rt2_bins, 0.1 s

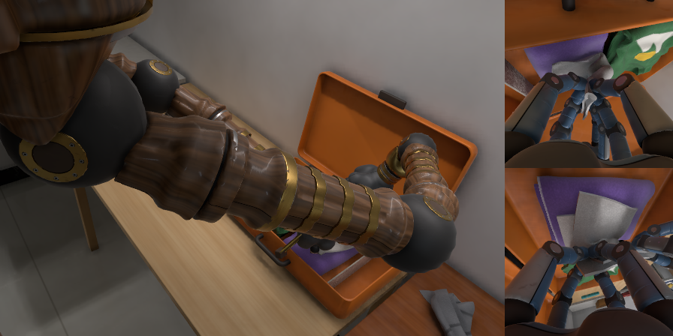R 718 -393 109, -10 44 -89, -40 81 44, 4, tips 0 -12 175, 13 -3 176, -3 12 174, -13 2 175. L 627 -361 108, 63 15 -76, -37 92 -13, 4, tips 0 12 176, 16 0 176, 7 -11 174, -11 2 176. Base. Camera -108 -539 850, 70 37 -61, 52 -85 8

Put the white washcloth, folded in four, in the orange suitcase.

0 127 126 126 130 127 127 255 128 128 128 128 128 128 128 128 128 128 128 128 127 126 126 130 127 129 255 128 128 128 128 128 128 128 128 128 128 128 128 128 128 128
